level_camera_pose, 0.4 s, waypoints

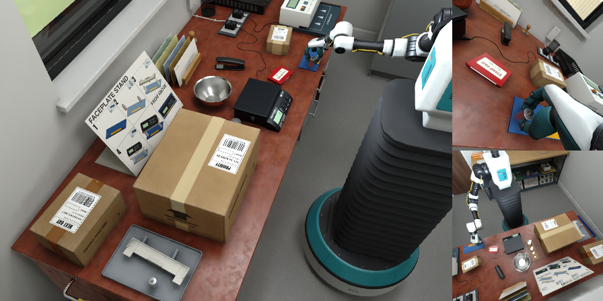R 406 1230 1508, -1 100 0, -78 0 62, 17, tips 15 30 124, 24 61 125, 7 62 125, -10 43 56, -22 42 51. Base. Camera 1284, -1 79 62, 100 1 0
R601807627499600500422500562017t500500500i500500500m500500500r500500500l500500500 B500500500

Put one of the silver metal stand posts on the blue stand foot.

R602808627500600500479500598002t502522493i498488496m499490495r500499500
